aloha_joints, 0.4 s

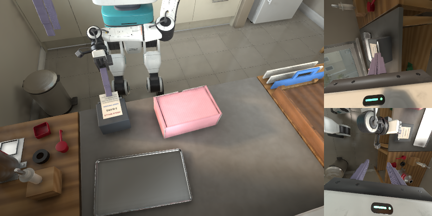R joints 138 62 -100 117 -68 99 -36, 391 -274 1047, 28 0 -96, 96 2 28, 68. L joints 73 -11 -90 80 12 -99 5, 570 -106 853, 86 13 -49, -48 -8 -87, 0. Torso joints 248. Base. Camera 1084 37 1473, -55 9 -83, 14 99 2
[1.269, -0.198, -1.570, 1.399, 0.216, -1.728, 0.084, 0.00, 2.411, 1.089, -1.749, 2.048, -1.194, 1.733, -0.622, 0.53, 0.248, 0.000, 0.000, 0.000]

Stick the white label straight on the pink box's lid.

[1.301, -0.198, -1.546, 1.431, 0.245, -1.765, 0.073, 0.00, 2.413, 1.089, -1.748, 2.048, -1.193, 1.734, -0.622, 0.53, 0.248, 0.000, 0.000, 0.000]
